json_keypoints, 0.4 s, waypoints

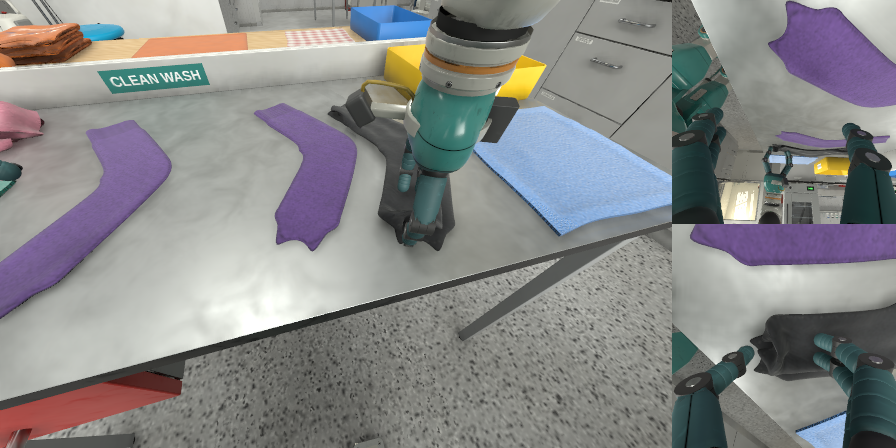R 353 -162 828, 7 -5 -100, 89 -46 9, 66, tips 0 -42 146, 12 41 147, -12 41 147. L 362 240 902, -1 -58 -82, 100 -1 0, 126, tips 0 75 145, 12 -74 147, -12 -74 147. Base. Head -15 50. Camera 183 -20 1034, 62 -17 -77, -26 -97 0
{"right": {"points": [343.7, -156.0, 947.1, 314.5, -142.4, 823.8, 390.5, -181.7, 831.4], "thumb": [0.0, -42.1, 145.6], "index": [11.5, 40.8, 146.5], "middle": [-11.5, 41.1, 146.6]}, "left": {"points": [363.2, 308.8, 1000.2, 435.4, 239.2, 901.8, 289.3, 239.9, 902.5], "thumb": [0.0, 75.1, 145.4], "index": [11.5, -74.1, 146.5], "middle": [-11.5, -74.1, 146.5]}, "base": [0.0, 0.0, 0.000], "head": [-0.260, 0.873]}

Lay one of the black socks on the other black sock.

{"right": {"points": [332.1, -156.1, 939.8, 312.8, -147.4, 814.1, 388.0, -186.3, 829.3], "index": [11.5, 41.1, 146.5], "middle": [-11.5, 41.8, 146.2]}, "left": {"points": [362.9, 309.5, 999.8, 435.5, 239.7, 901.8, 289.4, 240.0, 902.3]}, "base": [-0.1, -0.2, 0.000], "head": [-0.260, 0.871]}
